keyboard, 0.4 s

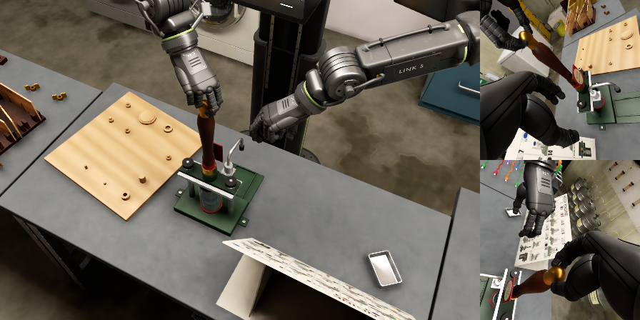R -54 591 564, -1 100 1, 59 1 -81, 18, tips 6 24 103, 20 53 104, 6 56 105, -8 34 50, -18 34 45. L 83 663 548, -1 100 0, 100 1 6, 50, tips 12 -8 104, 20 -70 106, 5 -71 105, -8 -34 56, -18 -33 50. Base. Camera 985, 2 81 59, 100 -2 0

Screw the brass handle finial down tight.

R> f1 s1 e8 x16 thumb 3 1 -1 index 0 1 0 middle 0 -1 -1 ring 0 0 -1 little 0 1 -1 L> d1 s1 x1
